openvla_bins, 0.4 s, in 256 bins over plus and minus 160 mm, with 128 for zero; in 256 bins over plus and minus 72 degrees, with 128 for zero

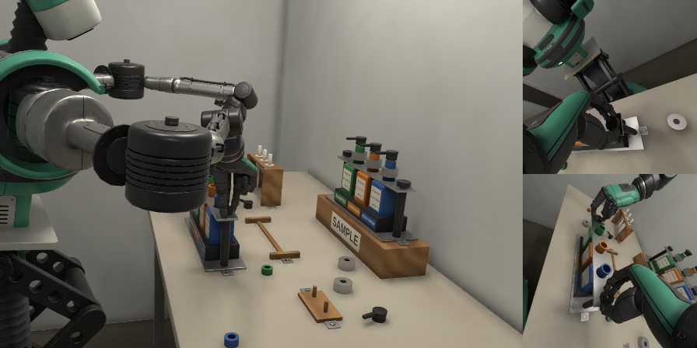R -71 70 1063, -6 96 27, 23 -25 94, 22, tips 16 28 125, 24 65 125, 6 65 125, -10 43 56, -22 42 51. L -147 -6 1316, -7 96 27, 82 -10 56, 22, tips 16 -28 124, 24 -64 125, 6 -65 125, -10 -42 56, -22 -42 51. Base. Camera 1293, 6 -96 -27

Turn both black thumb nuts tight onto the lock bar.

128 128 128 128 128 128 57 127 115 131 129 134 129 128 134 130 128 128 128 128 128 128 128 128 128 128 128 128 56 129 140 131 129 123 129 128 123 130 128 128 128 128 128 128 128 128 128
